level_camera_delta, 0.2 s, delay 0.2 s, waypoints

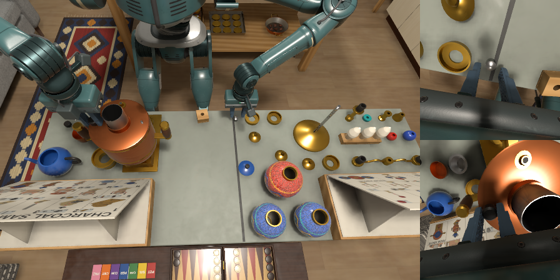R -295 507 299, 0 100 0, 100 0 -1, 23. L 124 725 465, 1 100 -1, -100 1 -3, 31. Base. Camera 770, 2 90 44, 100 -2 0

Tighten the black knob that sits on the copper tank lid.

R501502500500603501496 L500499500500501500500 B500500500
